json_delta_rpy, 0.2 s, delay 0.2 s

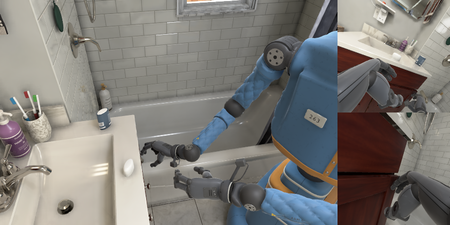R 504 -523 195, 45 -40 -80, 0 -90 44, 51, tips 17 13 123, 27 80 125, 6 80 125, -13 40 66. L 540 -245 401, -28 -86 -42, -94 33 -5, 50, tips 17 -13 123, 27 -80 124, 6 -80 124, -13 -40 67. Camera 918 95 1070, -51 -58 -63, -75 66 0

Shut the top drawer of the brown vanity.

{"right": {"position": {"x": 3.5, "y": -2.9, "z": 0.5}, "index": {"index_x": 0.2, "index_y": -1.2, "index_z": -0.2}}}
